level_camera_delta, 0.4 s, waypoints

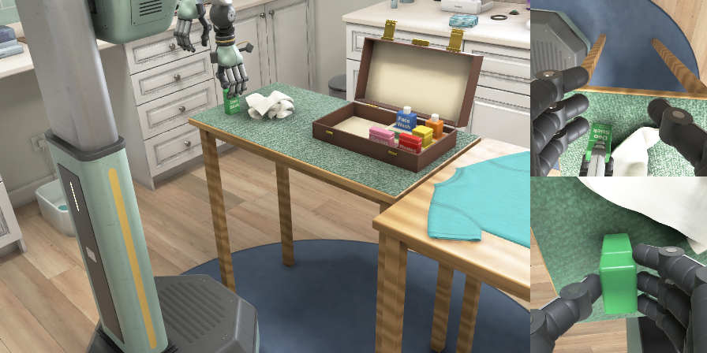R -152 584 1616, 0 100 0, 65 0 -76, 22, tips 0 -20 145, 23 20 147, 0 20 146, -23 20 147. L -262 471 1763, 0 100 -1, 72 1 70, 47, tips 0 33 145, 23 -31 147, 0 -32 147, -23 -31 147. Base. Camera 1462, -4 49 87, 100 8 0

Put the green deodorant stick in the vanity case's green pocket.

R501485499500500500485t500511496i500494498m500494498r500494498 L500500500500500500501t500500500i500500500m500500500r500500500 B500500500
